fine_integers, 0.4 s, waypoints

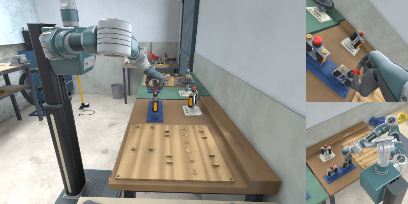R 455 3 142, 0 0 -100, 98 22 0, 7, tips 18 31 106, 18 61 108, 7 45 62, -10 42 56, -22 42 51. Base. Camera 498 -869 440, -6 92 -38, 100 7 1
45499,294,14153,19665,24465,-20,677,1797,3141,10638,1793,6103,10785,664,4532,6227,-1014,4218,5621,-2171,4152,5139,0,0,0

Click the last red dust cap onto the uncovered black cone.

45499,294,13553,19726,24396,-31,0,1772,3769,10360,1902,5310,10428,666,4450,6283,-1062,4173,5660,-2098,4066,5217,-2,1,2
